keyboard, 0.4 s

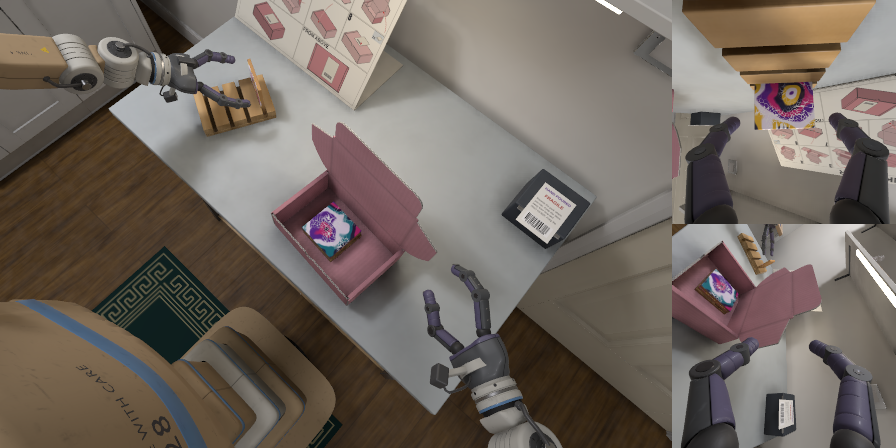R 189 607 119, -27 24 93, 34 -88 33, 59, tips 0 -38 146, 0 38 147. L -192 736 597, 80 53 29, -34 0 94, 106, tips 0 62 146, 0 -61 147. Base. Camera 1670, 4 94 34, 100 -4 0

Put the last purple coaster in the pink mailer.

L> d27 f26 w10 x9 index 0 -1 -1
